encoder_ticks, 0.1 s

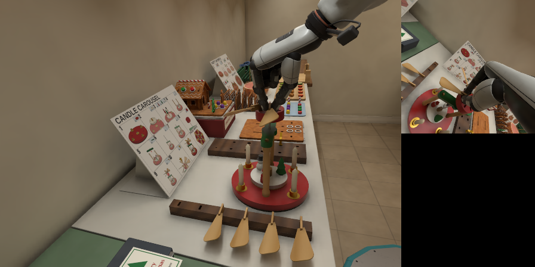R joints -1 -2 120 -60 41 44, 601 -90 286, 1 -25 -97, 92 -39 11, 0, tips 20 54 176, 23 75 179, 9 64 90, -14 61 80, -31 59 73. Torso joints 536. Base. Camera 767 499 485, 3 -91 -41, -100 1 -10
2037,2021,3408,1362,2518,2548,0,20,54,176,23,75,179,9,64,90,-14,61,80,-31,59,73,536,0,0,2048

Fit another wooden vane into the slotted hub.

2025,2038,3389,1334,2567,2586,0,22,61,174,24,66,176,9,64,90,-15,61,80,-31,59,72,536,0,0,2048
